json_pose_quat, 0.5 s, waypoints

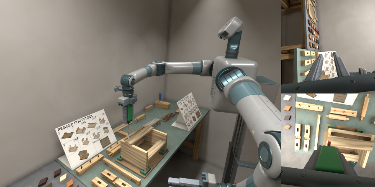R 618 173 346, 1 0 -100, -35 -94 0, 42. L 306 508 260, 99 0 -11, 11 0 99, 34. Base. Camera 291 1040 823, 26 -92 -31, -96 -28 1
{"right": {"position": [0.618, 0.173, 0.346], "rotation": [0.001, -0.984, 0.178, -0.004], "gripper": 0.042}, "left": {"position": [0.306, 0.508, 0.260], "rotation": [0.471, 0.525, 0.528, 0.472], "gripper": 0.034}, "base": [0.000, 0.000, 0.000]}

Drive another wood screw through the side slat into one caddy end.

{"right": {"position": [0.618, 0.172, 0.327], "rotation": [0.000, -0.985, 0.172, -0.008], "gripper": 0.032}, "left": {"position": [0.306, 0.507, 0.261]}}
